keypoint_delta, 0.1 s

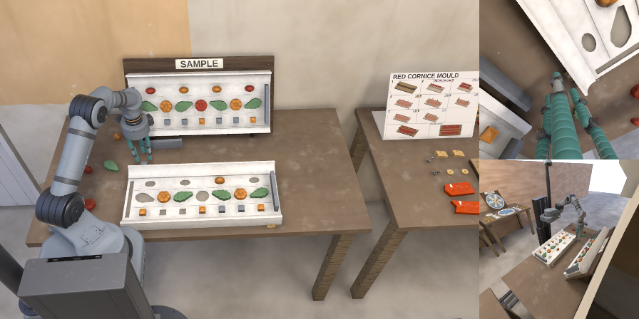R -373 1223 1050, 1 100 0, 18 0 -98, 42. Base. Camera 1314, 1 76 64, 100 -2 0

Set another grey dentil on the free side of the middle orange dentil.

R488518510495499501501501503 B500500500
